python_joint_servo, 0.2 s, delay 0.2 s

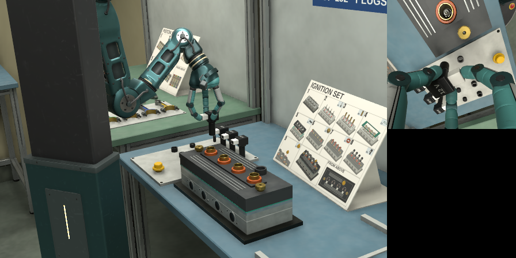R joints 33 1 131 -37 -107 -134, 293 -209 205, 2 0 -100, 12 99 1, 33, tips 0 -25 152, 21 12 152, -22 13 153. Torso joints 845. Base. Camera -1177 -884 715, 85 42 -33, 42 -90 -6
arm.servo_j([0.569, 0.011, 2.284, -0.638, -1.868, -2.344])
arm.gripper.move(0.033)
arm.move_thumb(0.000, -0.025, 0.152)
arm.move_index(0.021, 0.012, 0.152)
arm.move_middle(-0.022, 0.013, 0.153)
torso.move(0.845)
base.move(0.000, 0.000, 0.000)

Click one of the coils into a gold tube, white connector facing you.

arm.servo_j([0.905, -0.090, 2.428, -0.491, -1.779, -2.586])
arm.gripper.move(0.018)
arm.move_thumb(0.000, -0.013, 0.148)
arm.move_index(0.009, 0.005, 0.147)
arm.move_middle(-0.008, 0.003, 0.146)
base.move(0.000, 0.000, 0.001)
